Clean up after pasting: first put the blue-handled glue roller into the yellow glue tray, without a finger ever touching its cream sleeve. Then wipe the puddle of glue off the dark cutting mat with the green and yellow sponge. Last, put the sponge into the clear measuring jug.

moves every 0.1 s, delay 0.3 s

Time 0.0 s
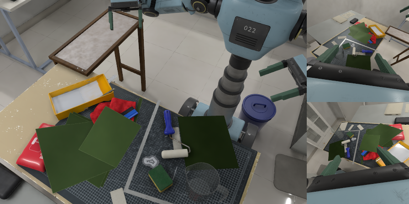C552 R473648469504560420400506500110e500671552 L591638382413549496502511599110e682672378

hold
R500502500 L500502500
R500508500e500508500 L500508500e500508500
R500516500e500516500 L500516500e500516499
R500522500e500522500 L500522500e500522500
R500526500e502525500 L500526500e502525502
R500526500e502525500 L500526500e502525502
R500523500e501523500 L500523500e501523501
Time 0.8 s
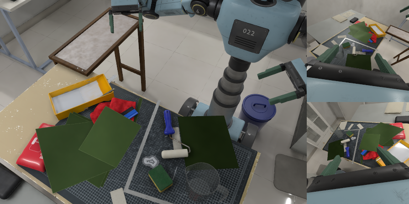C552 R473652469504560420400506500110e500675552 L591642382413549496502511599110e682676378

R500520500e500520500 L500520500e500520500
R500519500e500519500 L500519500e499519499
R500520500e500520500 L500520500e500520500
R500521500e500520500 L500520500e500520500
R500520500e500520500 L500519500e500520499
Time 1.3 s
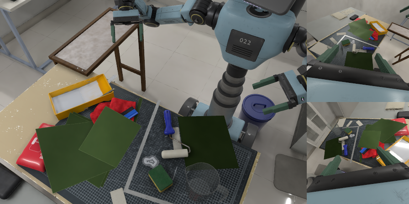C552 R473665469504560420400506500110e501688552 L591655382413549496502511599110e683689379

R500515500e497517500 L500515500e498517497
R500508500e496510500 L500509500e497510497
hold
hold
hold
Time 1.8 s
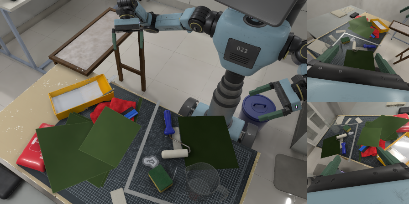C552 R473675469504560420400506500110e501698552 L591666382413549496501511599110e682699379

hold
R500501499500500500465
R500505497
R500510494502501499500
R501519489503502498500
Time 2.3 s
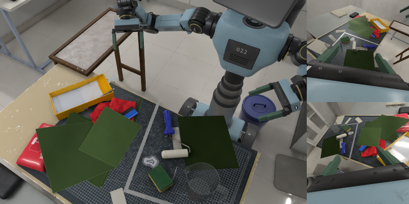C552 R473675469504560420400506500110e500699552 L591666382413549496502511599110e682700378

R502526483504503498500
R503534477505503498500
R505538474505503498500
R509539472505503498500
R512538471505503498500
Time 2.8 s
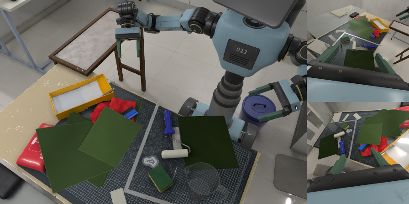C552 R474685463503564423400509503075e501700553 L591666382413549496502511599110e682700378

R516536470504502499500
R519534470504501500500
R523531469503500501500
R526528469502499502500
R528525470501498502500
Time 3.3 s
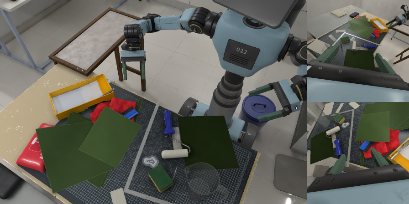C552 R480706447502571429401511509075e499698552 L591666382413549496501511599110e682700378

R530522471500498502500e486495479
R533518472499497503500e494519472
R536515471498496503500
R539512471497495503500
R541510473496495503500
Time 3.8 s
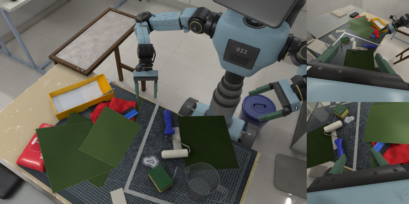C552 R495720431501573432400507506075e491691544 L591666382413549496501511599110e682700378

R538507478496495503500
R532504482497496502500
R523502487498497502500
R514502492
R507501497499499500500
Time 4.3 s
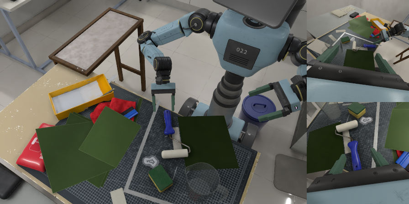C552 R516726417503569428400501497075e495710526 L591666382413549496501511599110e682700378

hold
hold
hold
R499504498500500500493
R498509497
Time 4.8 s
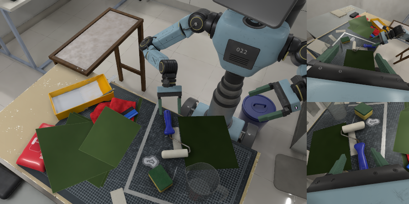C552 R521726414504568427400500495075e497715521 L591666382413549496502511599110e682700378

R498516495
R498521493
R498523493
R497522493
R498519495
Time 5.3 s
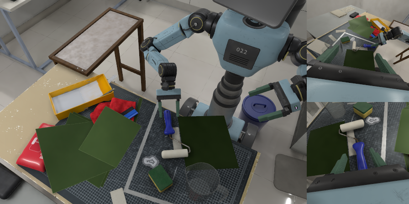C552 R521730413504568427400500495068e498717521 L591666382413549496502511599110e682700378

R499515497
R500510499
R500506499
hold
hold
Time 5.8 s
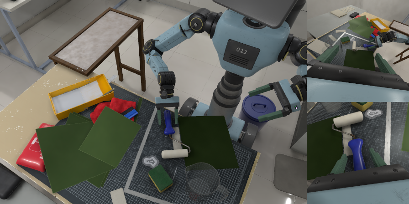C552 R520742410504568427400500495068e502720521 L591666382413549496502511599110e682700378

R500500500500500501460
R500500500500500501460
R500500500500500500460
R500500500500500500460
R500500500500501500465
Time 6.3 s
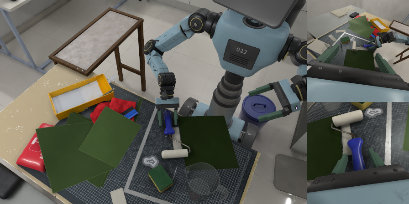C552 R520743410504568427400499495057e502721521 L591666382413549496502511599110e682700378

hold
hold
hold
R500495500
R499489501
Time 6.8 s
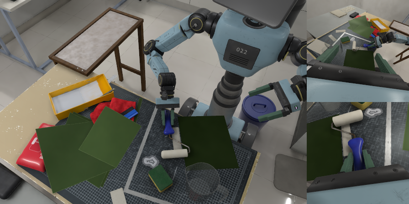C552 R520743409503568427400500495031e503721521 L591666382413549496502511599110e682700378

R495480503500501500500
R490473505500502500500
R482468509500505500500
R474466512500508500500
R466471516500510499500
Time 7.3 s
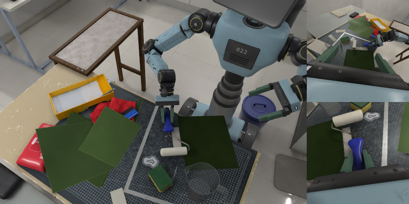C552 R519738410503568427400500496031e501720521 L591666382413549496502511599110e682700378

R459479519500512499500
R454488522500514500500
R451495523501516500500e494477527
R450498524501517500500e496478526
R450499525501517500500e499483524
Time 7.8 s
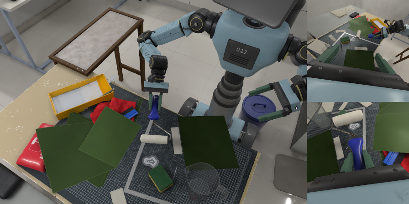C552 R501722419490568428401501514031e494710527 L591666382413549496502511599110e682700378

R450499525500516500500
R449499524500516499500
R449499525501517499500
R450499525501517500500
R450499526501517501500
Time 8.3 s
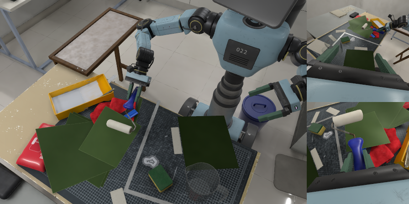C552 R473721432469569435410501544031e493699540 L591666382413549496502511599110e682700378

R450500526501517500500
R450500526501516500500
R450499526500516500500
R450500526500516500500
R452502525501515500500
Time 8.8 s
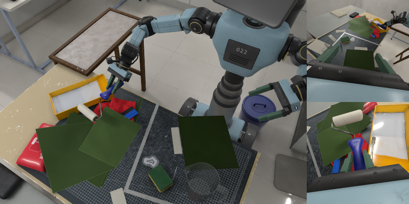C552 R446721446452571449428501569031e494697544 L591666382413549496502511599110e682700378

R457503522501512500500e494492495
R464502519500509500500
R474502514500507501500
R484502508500504501500
R493501503500502500500
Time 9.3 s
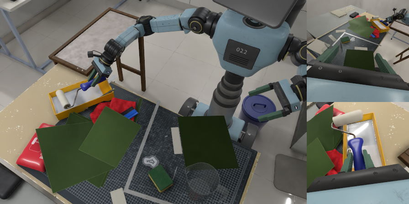C552 R423722459441572463447501585031e492695543 L591666382413549496502511599110e682700378

hold
hold
hold
hold
R501502500
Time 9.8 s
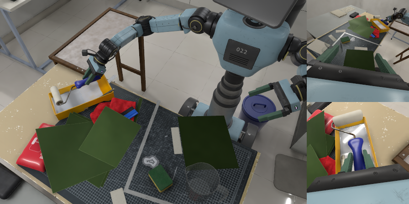C552 R415723463439572467453501588031e491694541 L591666382413549496502511599110e682700378

R501506501501500500500
R502513502502501499500
R502518502502501497500
R502520501501500497500
R501519500501500498500
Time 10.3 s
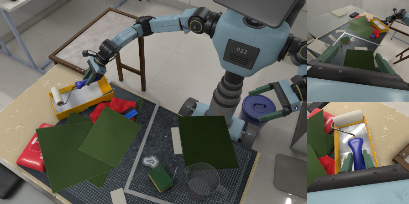C552 R415725463439572468453500588031e491695541 L591666382413549496502511599110e682700378

R501517500501500498500
R499512500
R500508500
R500505500
hold
